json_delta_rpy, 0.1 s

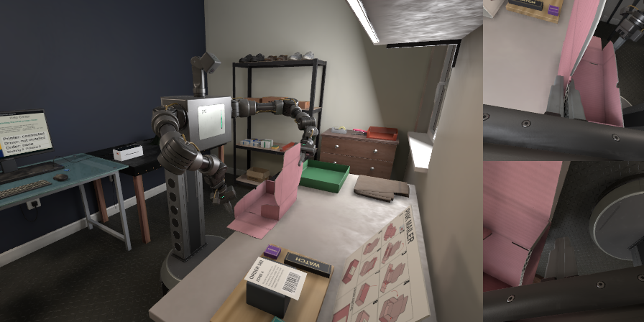R 363 -163 786, 20 32 -93, -76 -55 -35, 0. L 568 151 979, 3 -82 -57, -100 -4 1, 3. Base. Camera 977 -995 1374, -53 79 -31, 83 55 0

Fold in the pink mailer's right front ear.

{"right": {"position": {"x": -0.3, "y": 1.1, "z": 0.3}}, "left": {"grip": 0.00}}
